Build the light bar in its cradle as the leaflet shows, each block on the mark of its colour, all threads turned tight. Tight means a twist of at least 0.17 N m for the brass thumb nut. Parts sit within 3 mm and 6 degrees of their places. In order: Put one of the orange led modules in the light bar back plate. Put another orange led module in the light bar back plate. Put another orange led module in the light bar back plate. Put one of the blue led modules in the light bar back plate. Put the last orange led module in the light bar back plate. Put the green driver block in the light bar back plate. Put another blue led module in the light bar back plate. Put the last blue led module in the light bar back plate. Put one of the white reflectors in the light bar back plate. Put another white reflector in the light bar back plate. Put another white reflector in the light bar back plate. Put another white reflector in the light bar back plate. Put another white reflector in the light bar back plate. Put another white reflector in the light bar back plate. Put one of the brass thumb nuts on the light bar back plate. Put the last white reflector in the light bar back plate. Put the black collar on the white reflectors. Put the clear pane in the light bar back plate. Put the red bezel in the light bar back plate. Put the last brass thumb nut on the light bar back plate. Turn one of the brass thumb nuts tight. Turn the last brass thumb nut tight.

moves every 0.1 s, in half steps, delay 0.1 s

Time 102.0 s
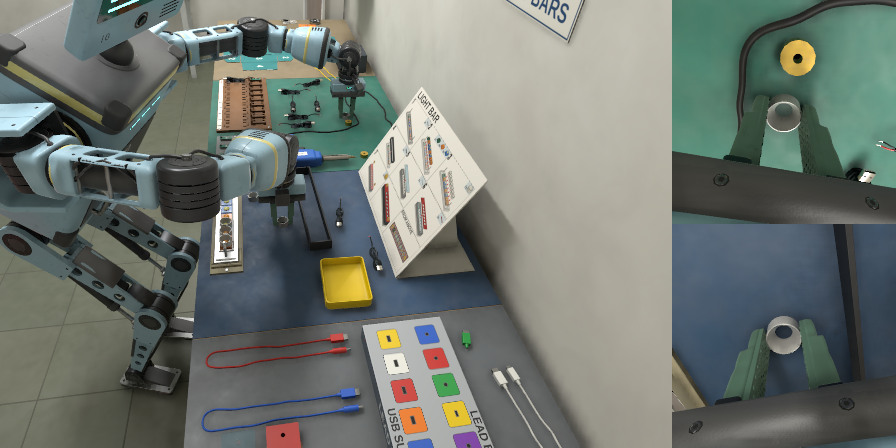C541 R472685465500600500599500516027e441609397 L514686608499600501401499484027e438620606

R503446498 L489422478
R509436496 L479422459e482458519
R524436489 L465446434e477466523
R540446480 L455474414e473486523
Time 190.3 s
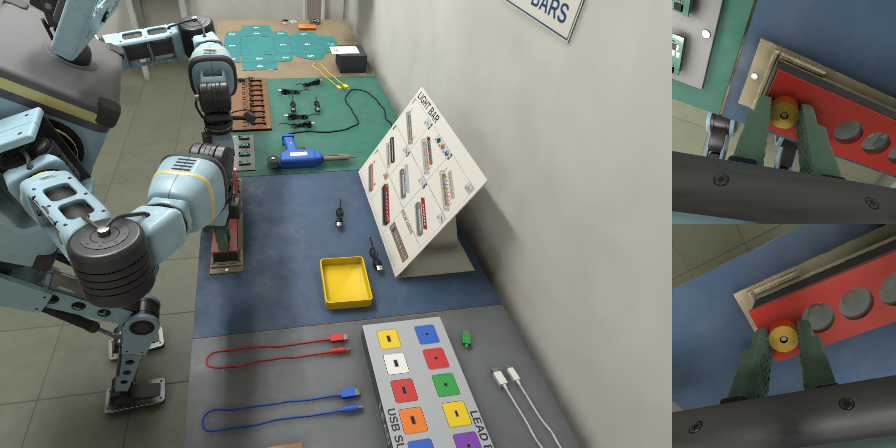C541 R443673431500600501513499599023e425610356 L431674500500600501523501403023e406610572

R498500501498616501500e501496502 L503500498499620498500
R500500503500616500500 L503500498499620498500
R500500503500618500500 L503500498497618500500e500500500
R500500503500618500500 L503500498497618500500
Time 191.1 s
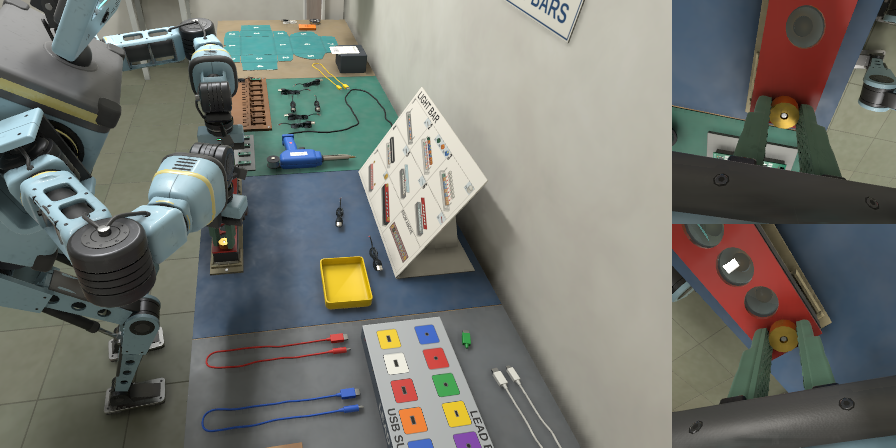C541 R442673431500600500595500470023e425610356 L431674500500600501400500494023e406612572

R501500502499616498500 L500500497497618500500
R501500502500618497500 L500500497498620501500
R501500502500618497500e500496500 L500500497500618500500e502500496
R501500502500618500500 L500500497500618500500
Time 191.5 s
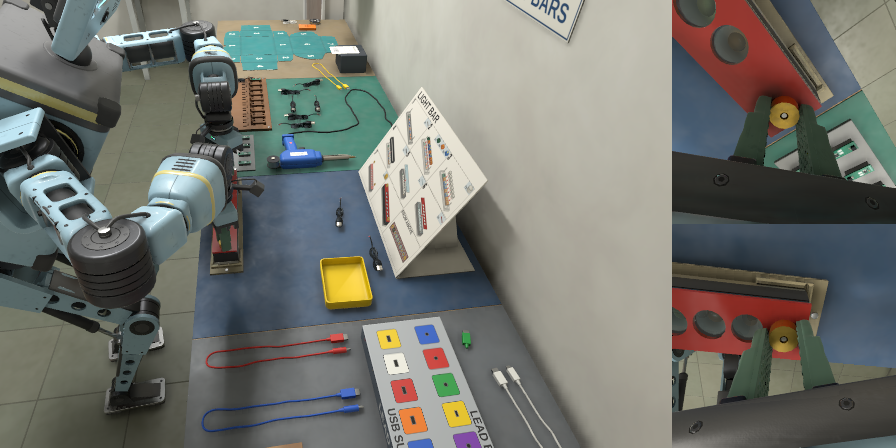C541 R442673431500600500538500408023e425611356 L431674500500600501432500573023e406614572

R501500502500616500500 L500500497500618500500
R501500502500608500500e500498500 L499500498498610501500
R501500502500598500500 L499500498498600501500
R501500502500584500500 L500500497500586500500e500496500
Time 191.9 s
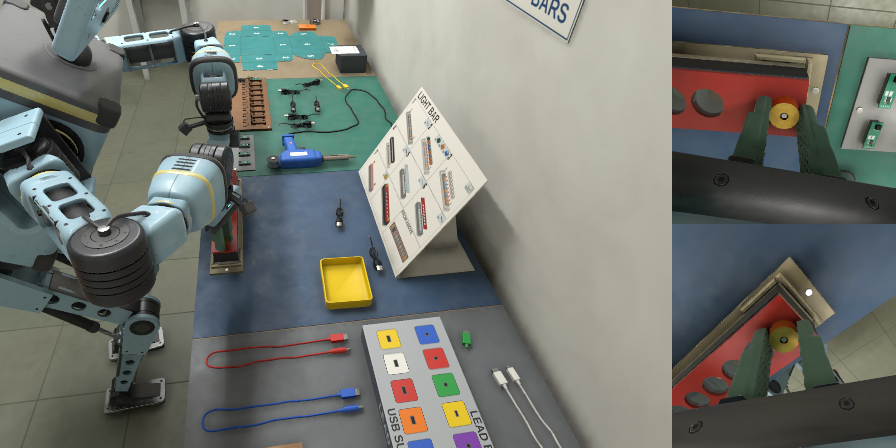C541 R442673431500600500458500409023e425610356 L431674500500600500507500600024e406614573

R501500502500572500500 L502500499500572500500
R501500502500558500500 L499500498500558500500
R501500502500544500500 L499500498500544500500
R501500502500524500500 L500500500500526500500
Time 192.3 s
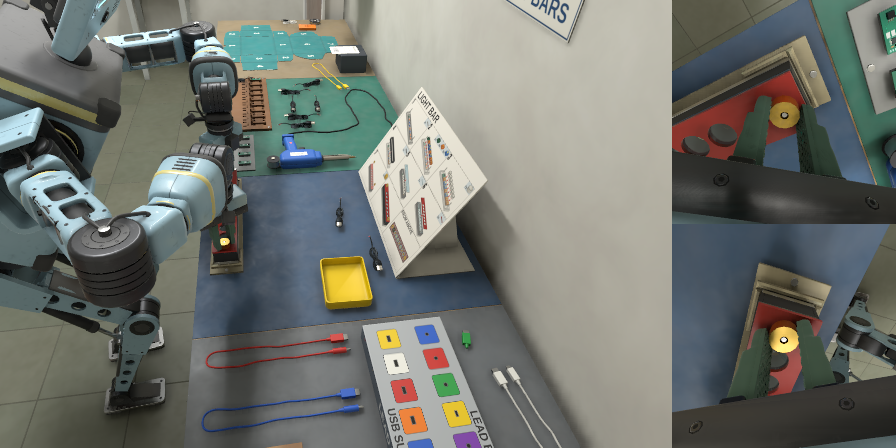C541 R442673431500600500420500439023e425610356 L431674500500600501554499584024e406614572

R503500500500510500500
hold
hold
R502500499500526500500 L500500500500526500500
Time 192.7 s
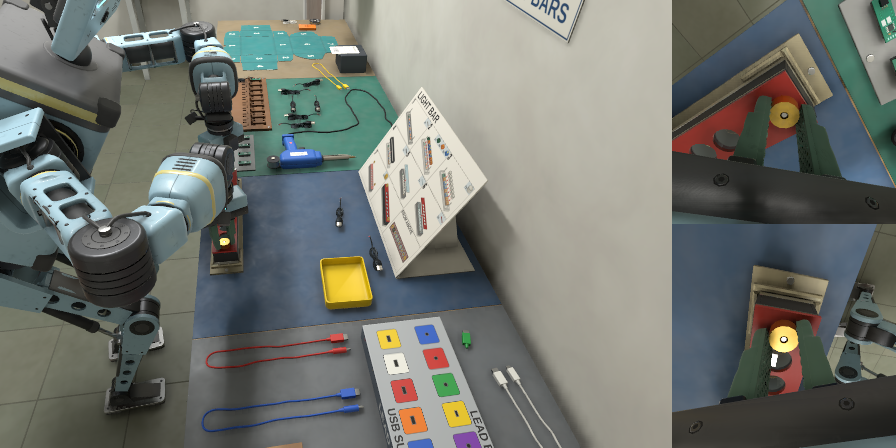C541 R442673431500600500416500445023e425610356 L431674500500600501560499580023e406614572

R502500499499546498500e499496498 L500500500500546500500
R500500500499534498500 L500500500500536500500
R501500502500514500512 L500500500500514500513
L500500500500502500500
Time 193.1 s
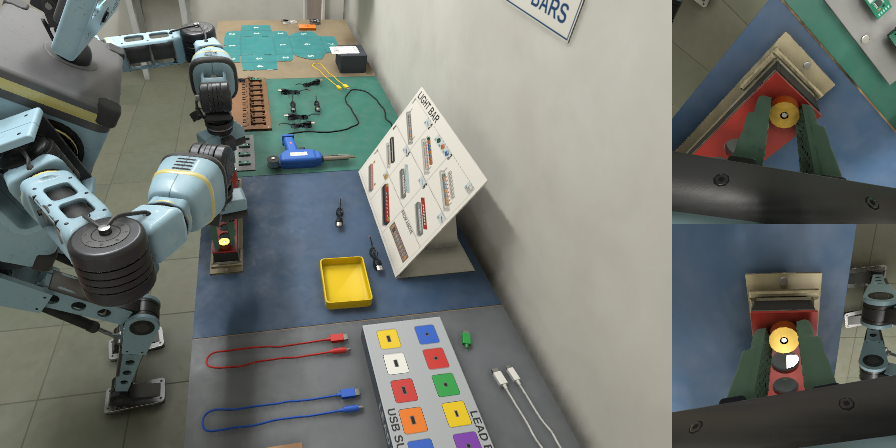C541 R442673431500600500406500465023e425610356 L431674500500600501576500565024e406614572

hold
hold
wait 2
R500476500500500500515 L500476500500500500514
R500450500 L500448497
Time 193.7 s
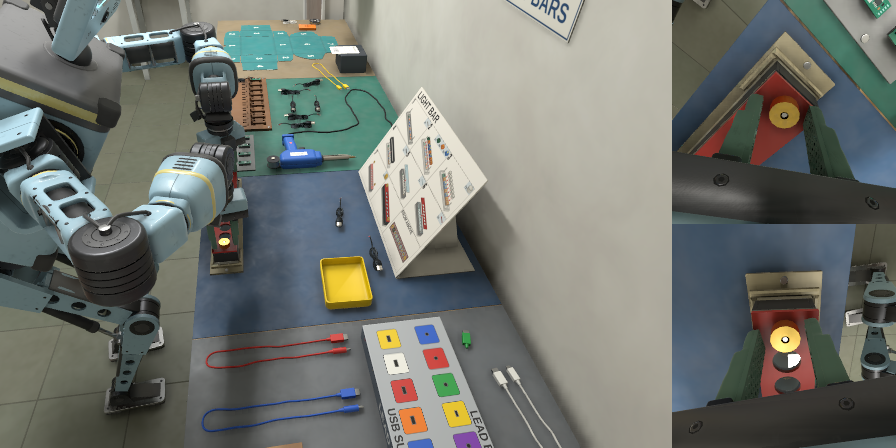C541 R443673431500600500406500466036e425610356 L431674500500600501576500565037e406614572

R502424499 L500424500
R502412493e489468496 L498412507
R508418474 L492416526
R515434454 L485434546
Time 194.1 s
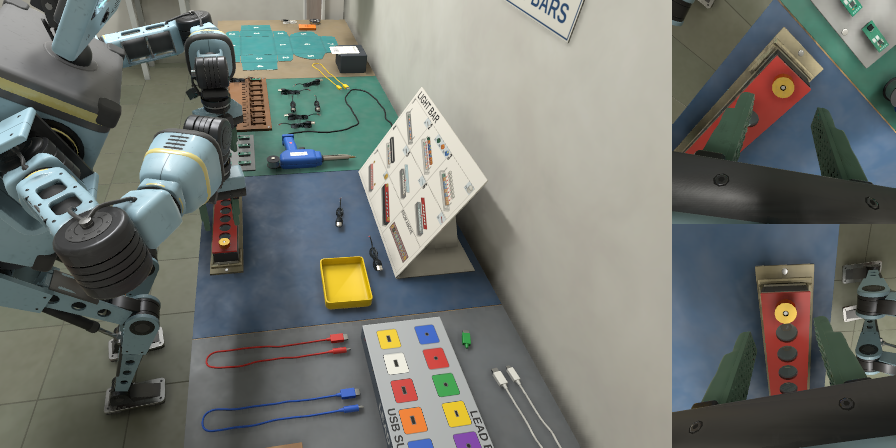C541 R443656430500600500406500466050e424605355 L431657501500600500576500565051e405607573

R517464447 L483464553e470476546
R515488454 L485488546
R509500473 L493500528
L497502510
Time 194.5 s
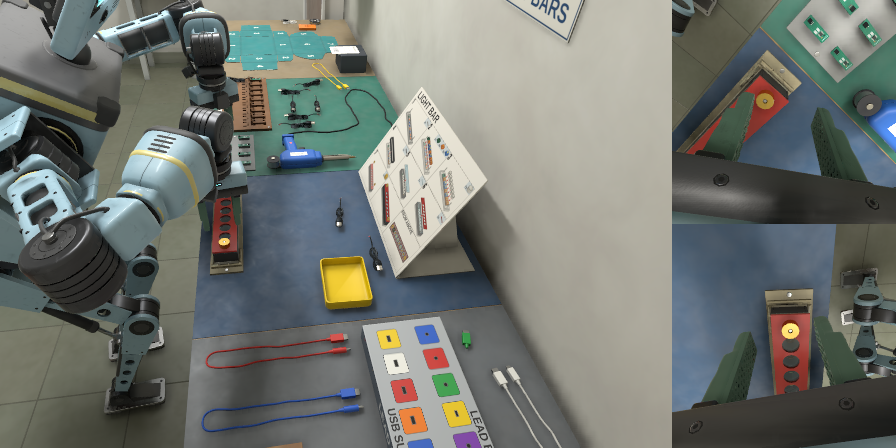C541 R446649419500600501406500466050e417606349 L427650511500600500576500565051e400602581

hold
hold
hold
hold
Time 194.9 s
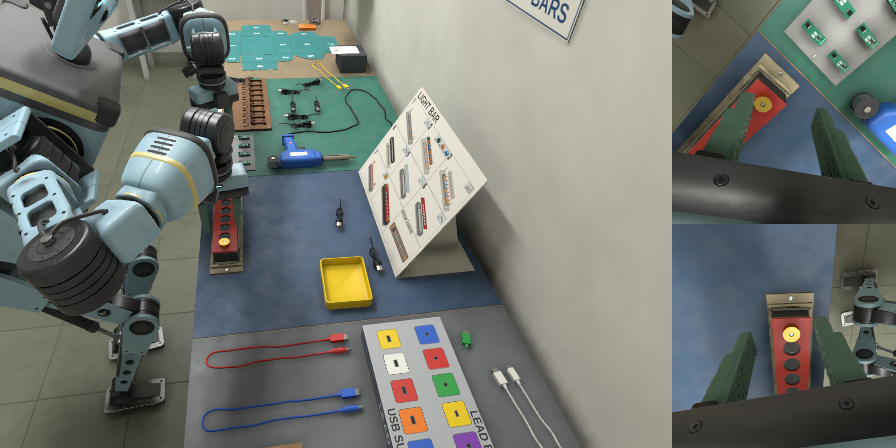C541 R446649419500600500406500466050e416606349 L427650511500600501576500565051e399602582

hold
hold
hold
hold
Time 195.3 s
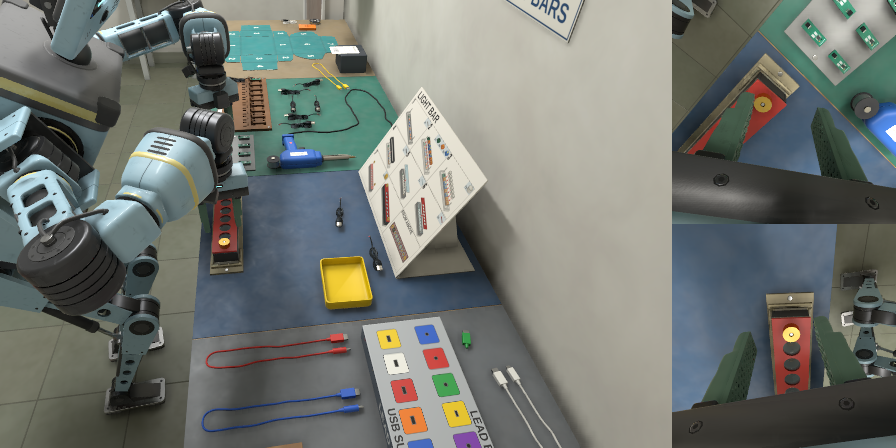C541 R446649419500600500406500466050e416606349 L427650511500600501576500565051e399602582

done
